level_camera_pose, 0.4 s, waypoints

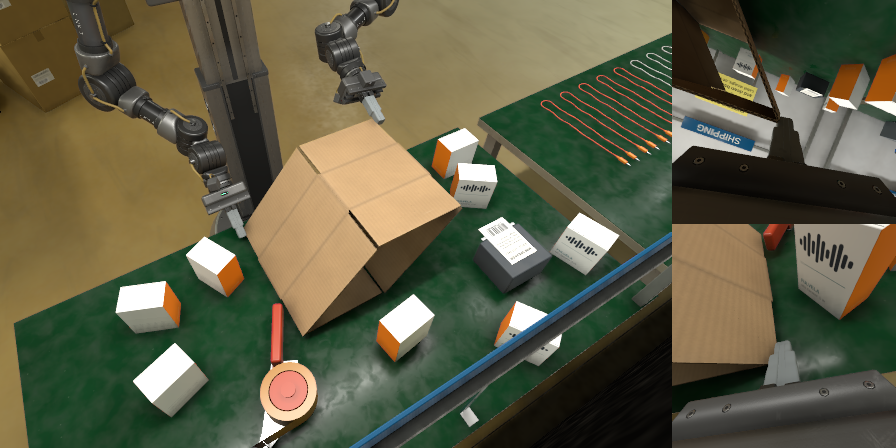R -257 859 633, 38 64 -67, -87 0 -49, 0. L 96 663 837, 43 34 -84, 85 16 50, 0. Base. Camera 875, -1 79 61, 100 2 0
R436715408538564433413500451000 L524666459543534416585516550000 B500500500

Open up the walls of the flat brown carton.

R436715409539564434414500449001 L511656452552521417585484550000
